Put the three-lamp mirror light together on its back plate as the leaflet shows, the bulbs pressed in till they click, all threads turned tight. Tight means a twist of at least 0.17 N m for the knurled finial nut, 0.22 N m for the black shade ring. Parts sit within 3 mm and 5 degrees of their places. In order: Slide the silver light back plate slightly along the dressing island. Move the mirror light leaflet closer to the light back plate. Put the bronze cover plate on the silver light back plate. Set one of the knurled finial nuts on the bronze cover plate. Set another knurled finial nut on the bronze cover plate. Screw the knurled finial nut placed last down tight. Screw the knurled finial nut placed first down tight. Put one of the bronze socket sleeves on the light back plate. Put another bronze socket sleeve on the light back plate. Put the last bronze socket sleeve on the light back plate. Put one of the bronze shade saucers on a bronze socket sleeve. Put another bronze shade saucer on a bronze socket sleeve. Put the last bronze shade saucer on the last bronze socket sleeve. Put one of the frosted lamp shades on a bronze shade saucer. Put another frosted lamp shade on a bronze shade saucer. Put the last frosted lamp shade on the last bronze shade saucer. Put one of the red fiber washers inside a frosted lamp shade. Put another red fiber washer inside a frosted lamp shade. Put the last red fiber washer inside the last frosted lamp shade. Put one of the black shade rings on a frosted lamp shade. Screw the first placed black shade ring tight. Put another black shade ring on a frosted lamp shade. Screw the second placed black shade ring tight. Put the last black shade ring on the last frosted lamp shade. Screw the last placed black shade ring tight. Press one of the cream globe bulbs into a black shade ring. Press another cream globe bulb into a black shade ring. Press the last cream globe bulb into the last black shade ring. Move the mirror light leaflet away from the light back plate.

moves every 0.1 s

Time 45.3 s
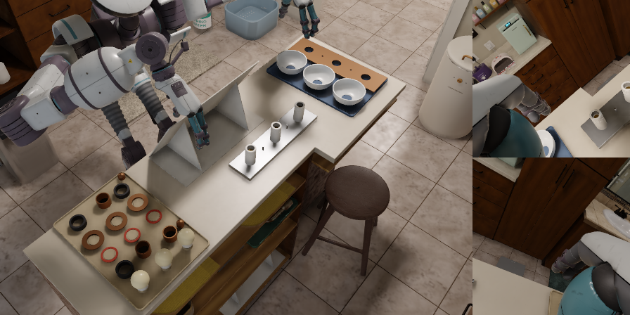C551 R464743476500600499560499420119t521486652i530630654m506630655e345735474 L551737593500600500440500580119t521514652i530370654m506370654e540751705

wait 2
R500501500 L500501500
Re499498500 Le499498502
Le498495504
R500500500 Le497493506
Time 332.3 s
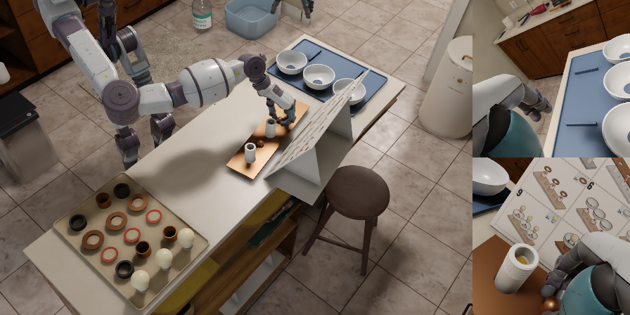C551 R539803543500600501585501447015t521541652i533577654m509577653e409751508 L554767657500600500401500514119t522514652i534370653m509370655e483716768

R503500501498554500500t502510498i500496499m500495499
R503500501498556501500t500503500i500499500m500499500e544490536
R502499501498551501500t499500500i500501500m500501500e545474533
R502499500498532501500t500499500i500501500m500501500
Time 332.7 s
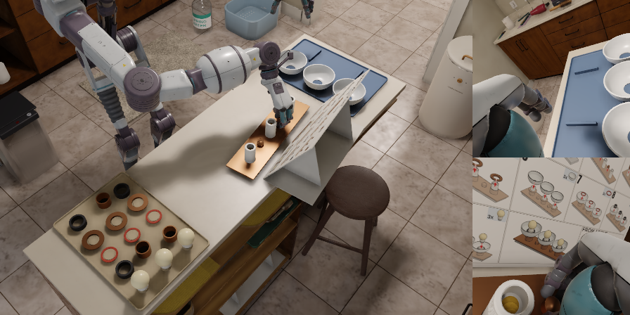C551 R540803543501600501529501404018t520539653i533577654m509578654e424748521 L555767657500600500401500514119t522514652i534370653m509370655e483716768

R501499500498513501500i500502500e514488510
Rt501499499m500500499
hold
hold
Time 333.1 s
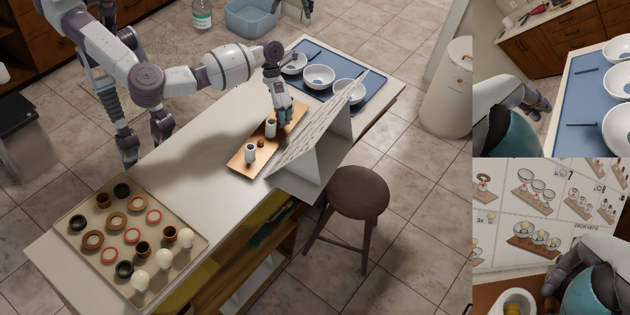C551 R540803543500600500524500403021t520538652i533579654m509579653e427745523 L554767657500600500401500514119t522514652i534370653m509370655e483716768

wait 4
Rm500500501
hold
hold
hold
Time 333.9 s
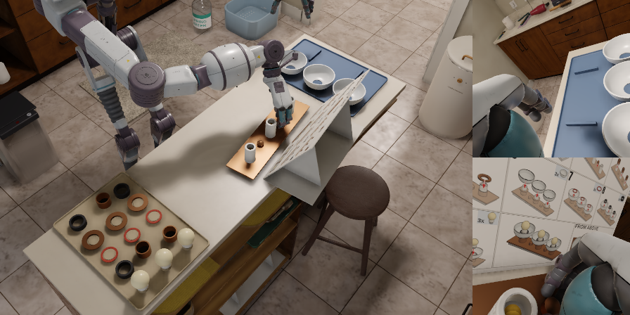C551 R540803543500600500524500403021t521538652i533579654m509579653e428745523 L555767657500600500401500514119t522514652i534370653m509370655e483716768

Rm500500499
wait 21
R500500499500478500500
R500500499500456500500e468492464
R498500498501446500500m500499500
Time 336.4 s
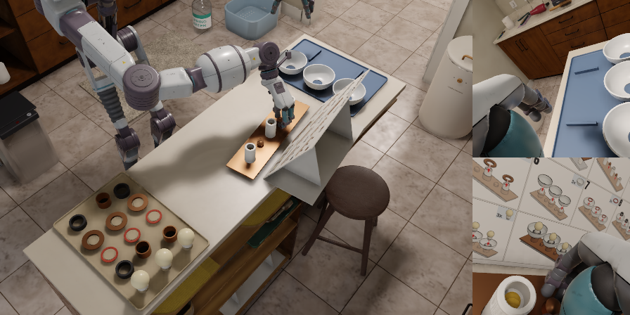C551 R540803543499600499542499409021t521538652i533579654m509580653e422744517 L555767657500600500401500514119t522514652i534370653m509370655e483716768

R497500499502446499500e461490463
R498500499502449499500
R499499499502453499500e474482475
R500500500502457499500t501497501i500498500m500499501e483477481
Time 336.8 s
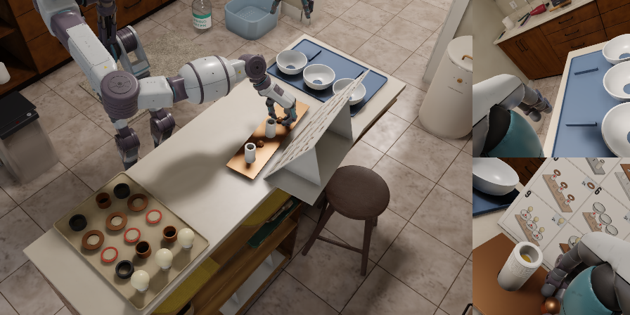C551 R540804543499600499595501469021t521537652i533579654m509579654e410738505 L554767657500600500401500514119t522514652i534370653m509370655e483716768

R500499498502463499500i500497501m500502501e489479486
R499499499502466499500
R500499498502474499500t500503500i500500499m500498500
R500500499502497499500t500510498i500498498m500494498e495517501
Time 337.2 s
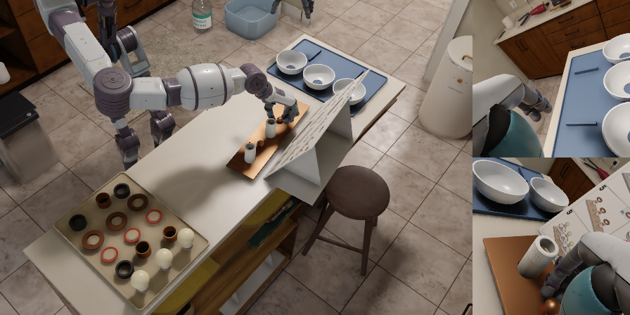C551 R539803543500600498599500513023t522535653i533576655m509581655e407733501 L555767657500600500401500514119t522514652i534370653m509370655e483716768

R501500500501521500500t501516496i499495498m500491497e495536507
R500501502501534500500t501514496i499494498e498546513
R501501501500540500500m499493498
R502500501499544500500t502513497i499494499
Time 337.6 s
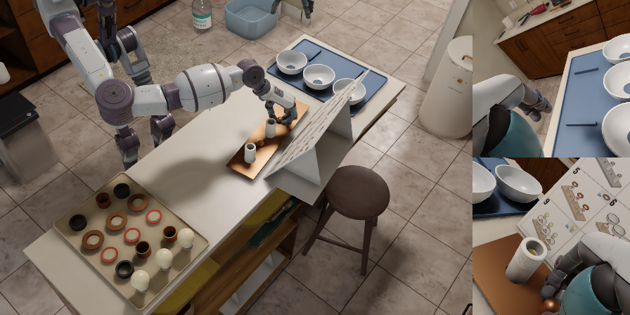C551 R539803543500600501599500485016t521540652i533575653m509577654e406747505 L554767657500600500401500514119t522514652i534370653m509370655e483716768

R502500501498548501500
R502501501499552501500t502512497i499495499
R502501501499555501500t501506498i500498499m500497499e540501535
R502501501498556501500t500500499i500501500m500501500e546482536
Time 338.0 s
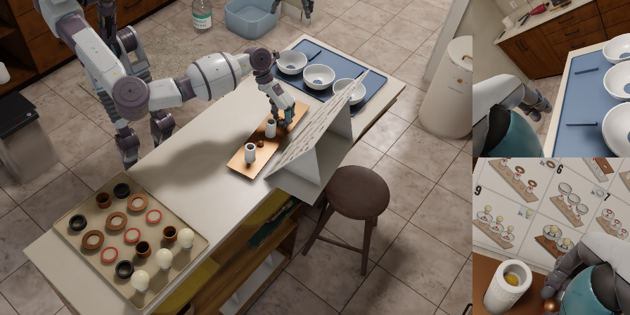C551 R540803543500600502558502419016t521539653i533575654m508576654e417752516 L554767657500600500401500514119t522514652i534370653m509370655e483716768

R501500501497529501500e529473516
R501500501498486501500t501500500i500501500m500501500
R499501499499456500500t500499500i500502499m500500499
R497499498500446500500t500499500
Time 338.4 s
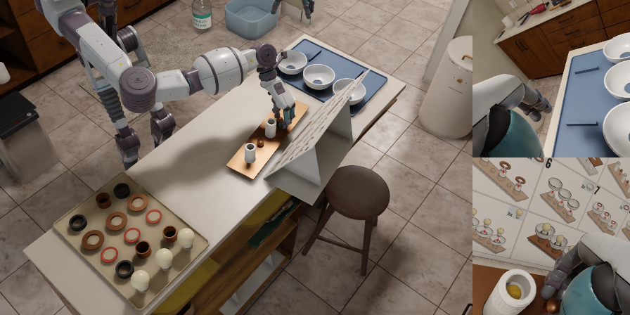C551 R541804543499600500560500420019t521538652i533576653m508578654e419744514 L555767657500600500401500514119t522514652i534370653m509370655e483716768

R497499498501447499500i500501500
R499499499502450499500e470492474
R500499500502455499500t501500501i500502501m501500501e478485480
R500498499502460499500t501502501i500504501m501497501e487482486
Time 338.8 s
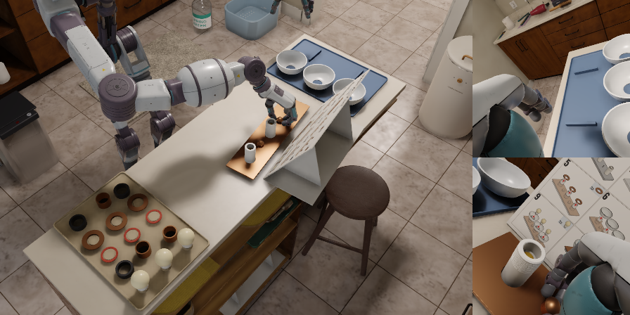C551 R540804543499600499596501472020t521537652i533578654m508578653e408740504 L554767657500600500401500514119t522514652i534370653m509370655e483716768

R500499499502464499500
R500499498502470499500t500501500m500501500
R500500500502492499500t500505499i500498500m500499499e496516501
R500500501501518500500t500511497i500494499m500496498e496532507
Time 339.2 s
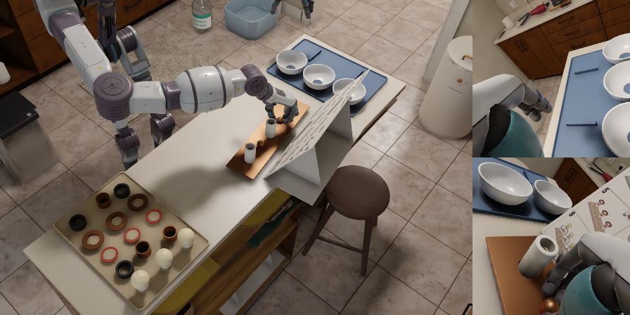C551 R540803542500600499599500516021t522538653i533581654m509578654e406739502 L555767657500600500401500514119t522514652i534370653m509370655e483716768

R500501502501535500500t501516495i499492498m500493497
R502499501500542500500t502513496m499493497
R502499501499545500500t502513496i499495499m499491497
R502499501499548500500
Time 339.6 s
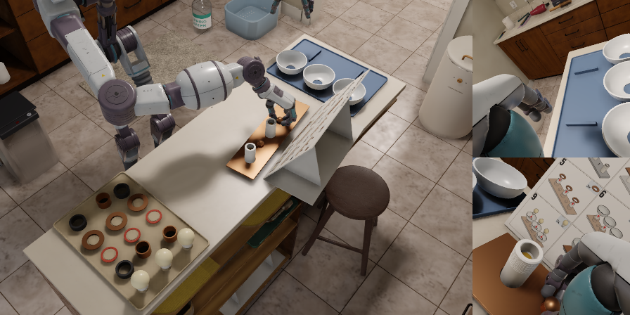C551 R539804543500600501593501462015t521541652i533577654m509577654e408749507 L554767657500600500401500514119t522514652i534370653m509370655e483716768

R503499501498552501500m500493498
R503500501498555501500t501506499i500498500m500497499e542498536
R502500501498556501500t500501500i500501500m500501500e547480536
R502499501498529501500t501500500m500501500e528472516
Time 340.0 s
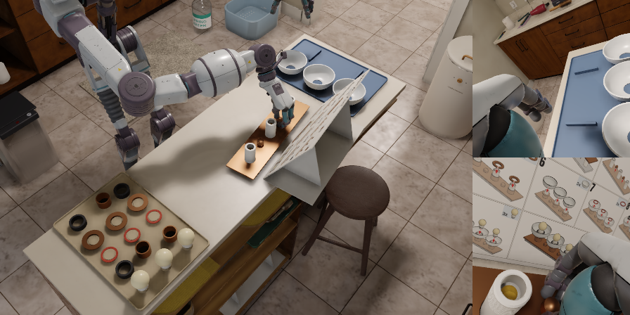C551 R540804543501600502542501409017t521539653i533576654m509577654e422749519 L554767657500600500401500514119t522514652i534370653m509370655e483716768

R501499500498487501500t501500500i500502500m500501500
R499500498499457500500
R497500498500446499500m500500499
R497500499501447499500t499500499i500499500
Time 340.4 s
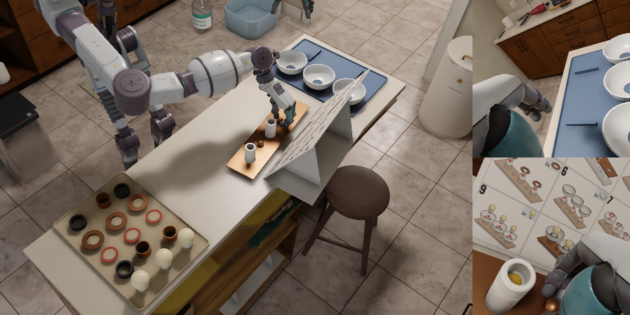C551 R540803543499600499575500434019t523538653i533578654m509579654e415743511 L554767657500600500401500514119t522514652i534370653m509370655e483716768

R499499499501450499500t498500499m500500499e471492474
R501499499502455499500t499499500i501501500m500499500e479485480
R500499499502460499500t500502500i501500500m500499500e487483485
R500499498502465499500t501509498i500497499m500497499
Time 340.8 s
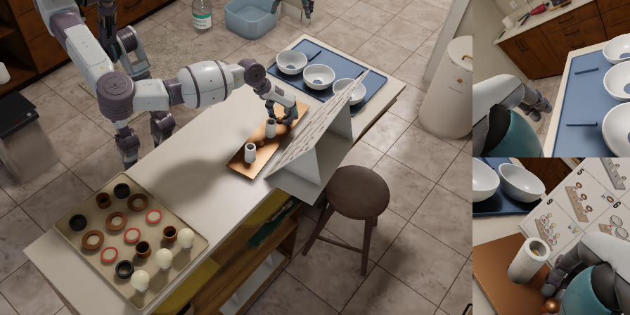C551 R540804543499600499599500486020t522537653i533578654m509579654e407738503 L555767657500600500401500514119t522514652i534370653m509370655e483716768

R499499498502470499500t501515496i499494498m500495498
R500499499502492500500t500514496m500494498e496514502
R502500500501517500500i499496499e497531508
R502500500501533500500
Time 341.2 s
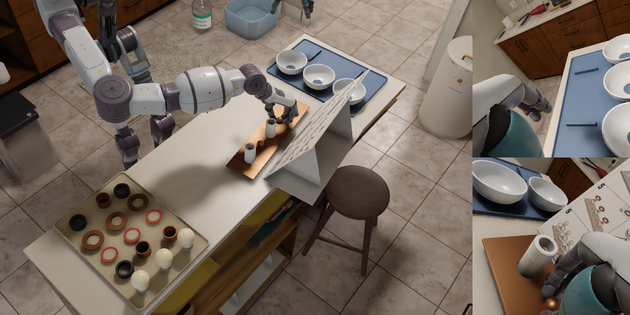C551 R539804543500600500600500507015t523541652i533575653m509578653e405743503 L554767657500600500401500514119t522514652i534370653m509370655e483716768

R502500500500541500500
R502499500499545500500
R502500500499548500500t500513496m500494498
R502500499499552501500
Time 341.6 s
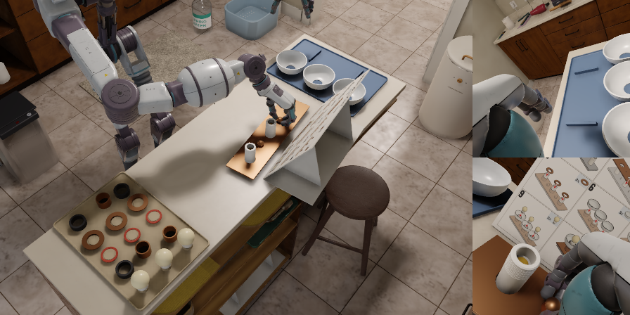C551 R540803543500600501590500456015t522541652i533575653m509578653e410750509 L554767657500600500401500514119t522514652i534370653m509370655e483716768

R502500499499555501500t500507499i500498500m500497499e540501535
R502500500498556501500t500501500i500501500m499500500e546482536
Rt500499500m500501500e531472519
R500500499498491501500i500501500
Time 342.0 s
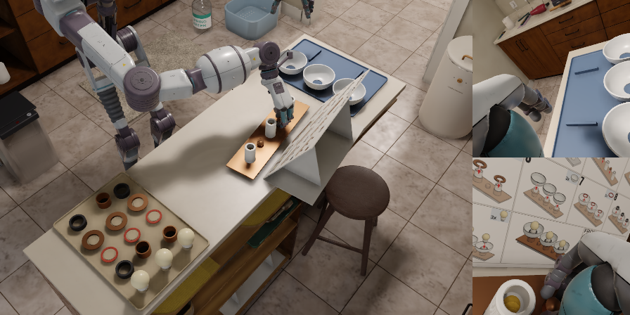C551 R541803543501600501535501406017t522540653i533575653m508580654e424746520 L555767657500600500401500514119t522514652i534370653m509370655e483716768

R498500498499459501500t500499500i500501500m501500500
R497499498500446500500
R498499498501447499500
R499499499501450499500e469493473
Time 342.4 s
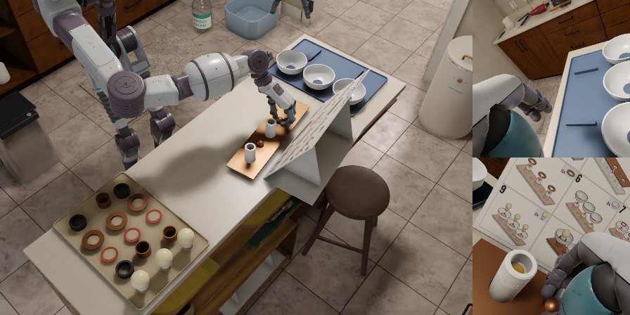C551 R540804543499600499585500447019t523538653i533577654m509580654e412743508 L554767657500600500401500514119t522514652i534370653m509370655e483716768

R500499500502454499500t499499500i500503501m500499500e478487479
R500499499502459499500m500496500e486484485
R500499498502464499500
R500499498502468499500t499502500i501500500m499500500
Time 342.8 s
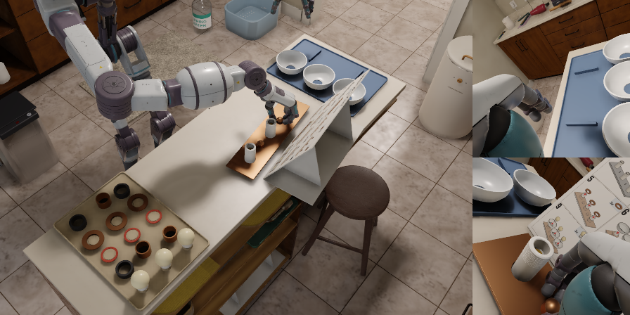C551 R540803543499600498600501498021t522537653i533579654m509578654e407737502 L555767657500600500401500514119t522514652i534370653m509370655e483716768

R500500500502489499500t500509498i500496499m499498499e496512501
R500500501501516500500t501515496i499493498m499496498e495529506
R500500502501533500500t501515495m500495497e499531509
R502500502500540500500t502514496i499494499m500494498
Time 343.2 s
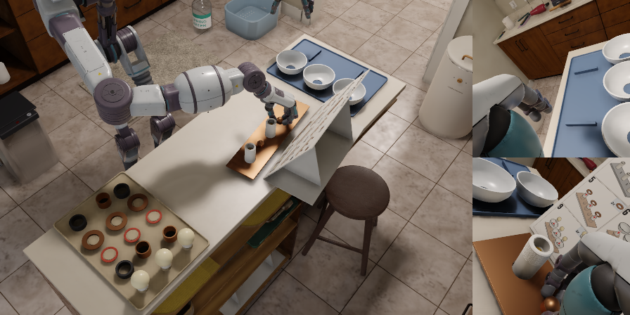C551 R539804542500600500600500495016t521541652i533577654m508577653e405746504 L554767657500600500401500514119t522514652i534370653m509370655e483716768

R503499501499544500500m500494498
R503500501499548500500
R503500501499552500500e531509529
R503500501499554501500t501508498i500497499m500497499e539501534
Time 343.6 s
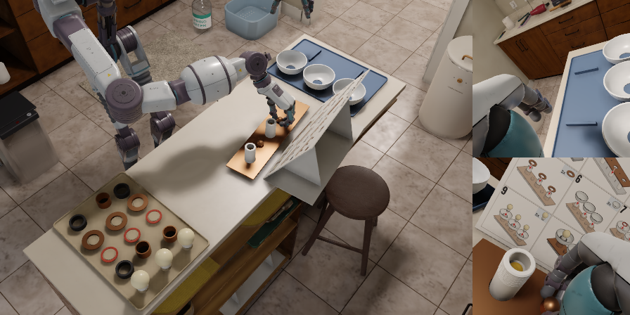C551 R540803543500600501576501434015t521540652i533576654m508576653e413751512 L554767657500600500401500514119t522514652i534370653m509370655e483716768

R503500501498556501500t500501500i500501500m500499500e545489538
R502500501498536501500t501500500m500501500e533482524
R501499500498495501500t501500500i500502500m500501500
R500500499499461500500t501499499m500500499e476486470
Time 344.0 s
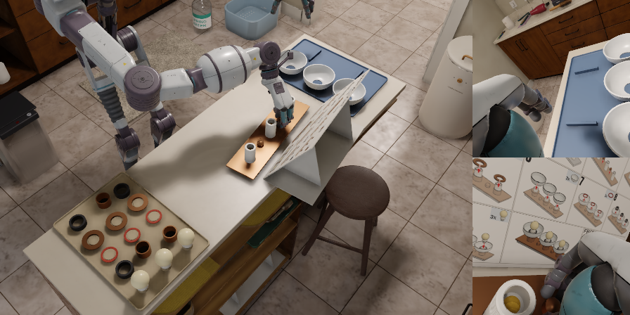C551 R541804543500600500542500409018t521539653i533577654m508579654e423746519 L555767658500600500401500514119t522514652i534370653m509370655e483716768

R498499498500448500500i500502500m500500499
R497499498500447499500e465488466
R498500499501450499500t499500500m500501500
R500499500502453499500t500497501m501501501e476488479
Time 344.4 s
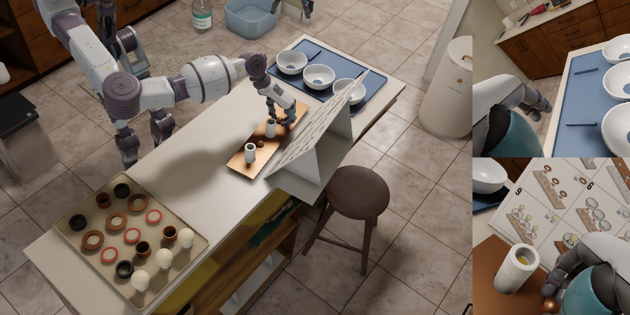C551 R540803543499600498592500461021t521537652i533579654m508579653e410741506 L554767657500600500401500514119t522514652i534370653m509370655e483716768

R500500500502459499500i500497500m501498501e485484485
R500499499502464499500i500497501
R500499498502467499500m500499501
R500499500502486500500t500504500i500501500m500499500e496512500
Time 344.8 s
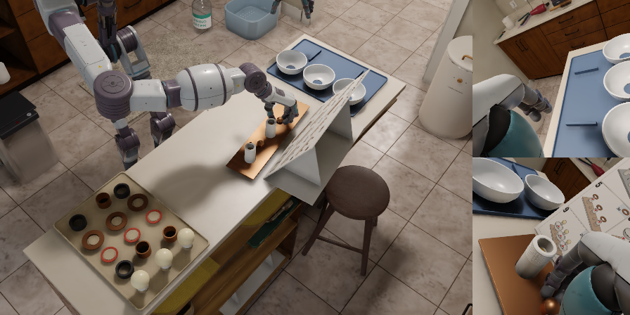C551 R540803543500600498599500514022t521535653i533576655m509578655e406736502 L555767657500600500401500514119t522514652i534370653m509370655e483716768

R500500501502513500500t501510498i500498498m499496498e496530506
R501501502501531500500t501516496i499495498m499494497e497546513
R501500500500540500500i499495498e504540518
R501500501500545500500t502514497i499495499m500493498
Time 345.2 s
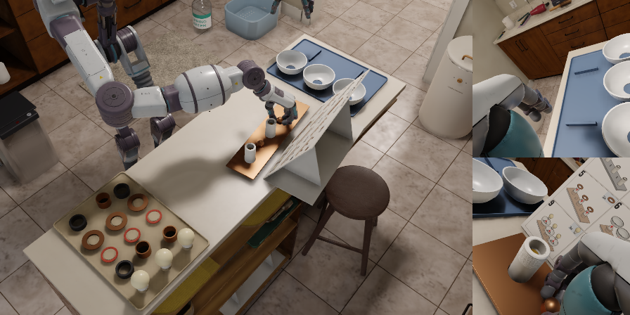C551 R539804543500600501598500482015t521540652i533575654m508577654e405751506 L554767657500600500401500514119t522514652i534370653m509370655e483716768

R502499500499549500500t502513497
R503500500498553501500i499494498m500492497e532509530
R502500501498555501500t501507498i500497499m500496498e541495532
R502500501498555501500t500501500i500501500m499500500e546471530
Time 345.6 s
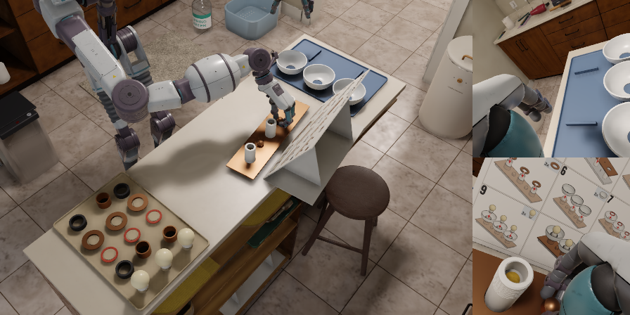C551 R540804543500600502562501421015t521540653i533574654m509577654e416755516 L554767657500600500401500514119t522514652i534370653m509370655e483716768

R502500500498546501500t500500499m500501500e542461525
R501499500498526501500t500499500i500502500m500501500
Rm500501500
R499499499499502501500t500499500i500502500
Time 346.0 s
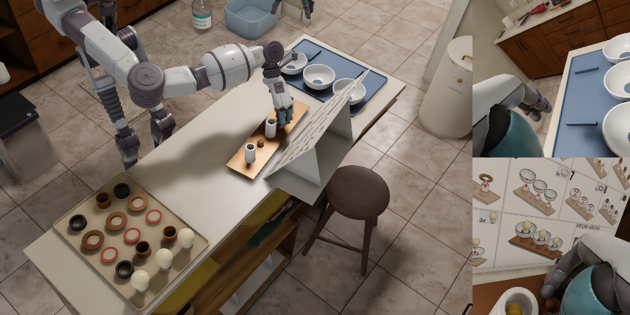C551 R540804543501600500524500403019t520538653i534577654m509579654e427745523 L555767657500600500401500514119t522514652i534370653m509370655e483716768

hold
hold
Rt501500500
hold
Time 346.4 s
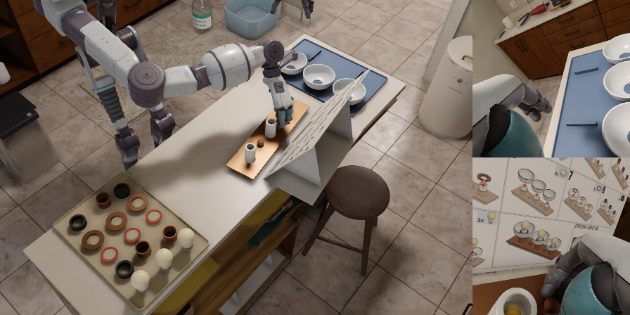C551 R540803543500600500524500403021t521537653i533578654m508579654e427745523 L555767657500600500401500514119t522514652i534370653m509370655e483716768

hold
Ri500501500m500501500
Rt500499500
hold
hold
Ri500501500m501500500
Ri500502501
Rt500499501m500501500
hold
Rt500499500
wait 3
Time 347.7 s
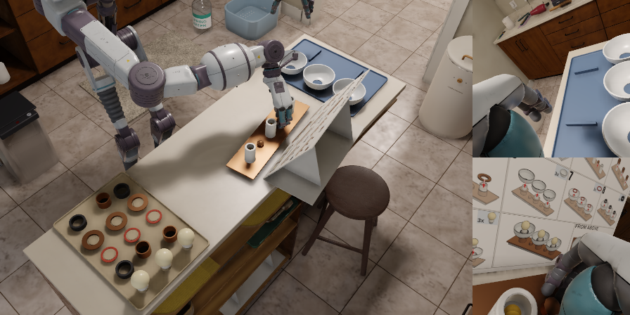C551 R540803543500600500524500403025t521535653i534581655m509581654e427745523 L555767657500600500401500514119t522514652i534370653m509370655e483716768

hold
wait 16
R500500500500478500500e485493480
R500500500501456500500
R497500498501446500500e460488457
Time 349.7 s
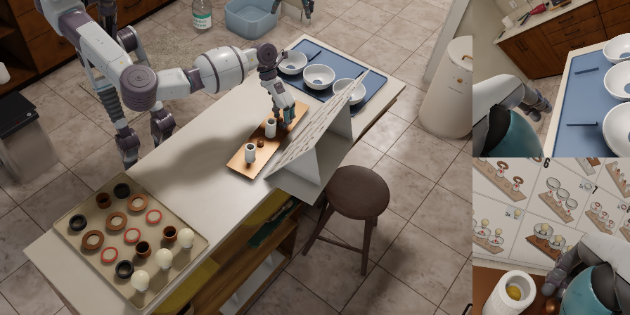C551 R540803543499600499559500419025t521535653i533581655m509581654e422743516 L555767657500600499401500514119t522514652i534370653m509370655e483716768

R497500498502446499500
R498500499502449499500e466489469
R499501500502453499500e474483475
R500500500502457499500t500503500i500496500m500497500e483476482
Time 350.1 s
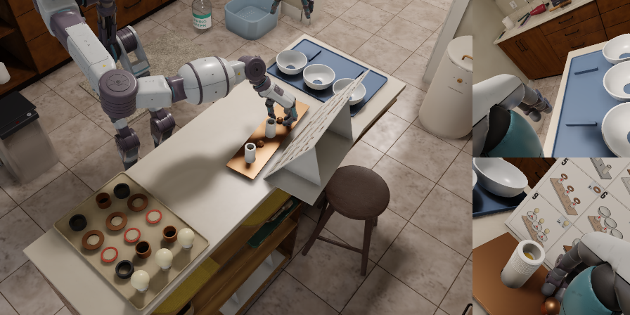C551 R540803543499600498597500477025t521535653i533581655m509581654e410737504 L554767657500600500401500514119t522514652i534370653m509370655e483716768

R500500498502463499500t500504500i500495500m500495500e489481488
R500500498502466499500t500504500i500495500
R500500498502474499500t500499500i500499500m500499500
R500500499502497500500t501505499i500498499m500498499e495519501
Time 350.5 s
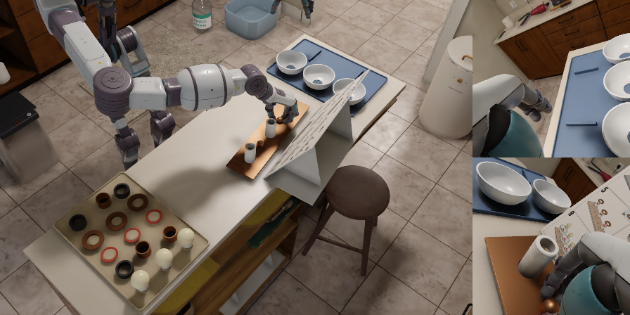C551 R540803543500600499598500518019t521537653i534576655m509577655e407732501 L554767657500600500401500514119t522514652i534370653m509370655e483716768

R500500501501521500500t501511497i499495498m500496498e495536506
R500501502500534500500t502516495i499493497m500494497e498546512
R501500501500540500500t502514496m500494497
R501500501499544500500i499493498m500493497
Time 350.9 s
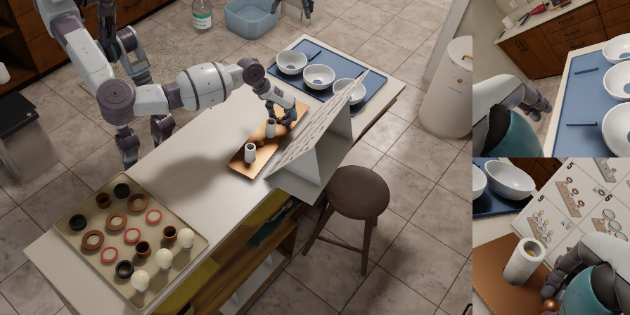C551 R539803543500600501595501470015t521540652i534575654m509577653e406747505 L554767657500600500401500514119t522514652i534370653m509370655e483716768

R502500501499548500500
R502500501499552500500e533510531
R502500501498555501500t501506498i499497499m500497499e541499535
R502500501498556502500t500501500i500501500m500501500e547482537
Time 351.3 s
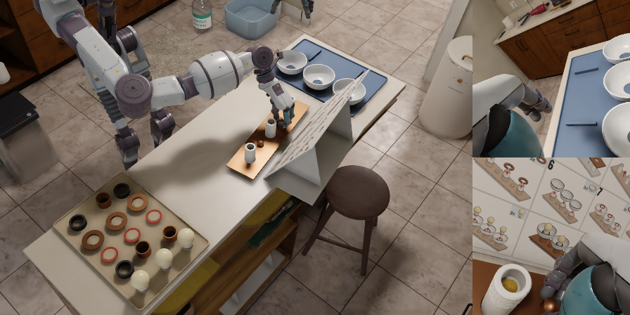C551 R540803543501600502558501419016t521539653i533575654m509576653e418750516 L554767657500600500401500514119t522514652i534370653m509370655e483716768

R502500501498529501500t501500500e529474517
R501500500498486500500t501500500i500501500m500501500
R498500499499456500500t500499500i500502500
R496499498500446500500m500500499
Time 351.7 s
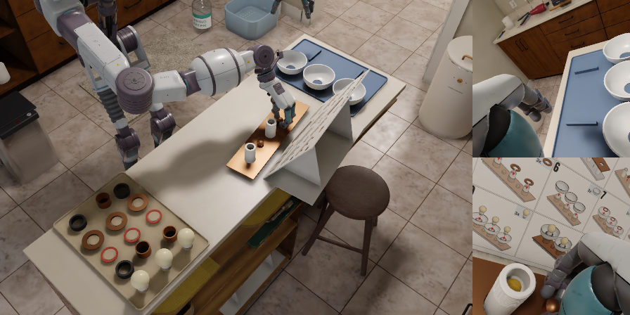C551 R540804543499600500568500427019t522538653i533577654m509579654e419743514 L555767657500600500401500514119t522514652i534370653m509370655e483716768

R498500498501447500500
R500500499501451499500e471492475
R500500501502455499500t500501500i500502500m500500501e478486480
R500499500502460499500t500499501i500502501m500498502e486483485
